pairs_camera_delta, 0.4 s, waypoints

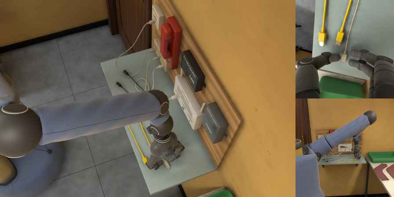R 68 244 1290, 8 61 79, 80 -51 31, 22, tips 0 -23 159, 15 22 160, -15 22 160. Base. Camera 1238, 0 -53 -85

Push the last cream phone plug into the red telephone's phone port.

position x=-1 y=+8 z=+13 rotation rx=+0.0 ry=+0.2 rz=-0.1 grip=-1 thumb thumb_x=+0 thumb_y=+0 thumb_z=+0 index index_x=+0 index_y=+0 index_z=+0 middle middle_x=+0 middle_y=+0 middle_z=+0
